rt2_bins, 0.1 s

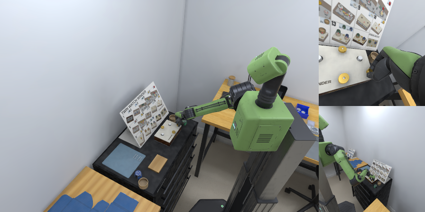R 325 -471 949, 2 -2 -100, 36 -93 3, 4, tips 16 33 124, 16 58 125, 6 45 62, -10 43 56. Base. Camera 499 709 2147, -2 -75 -66, -100 1 2

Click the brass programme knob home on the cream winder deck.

0 128 128 127 128 128 128 255 128 128 128 128 128 128 128 128 128 128 128 128 128 128 128
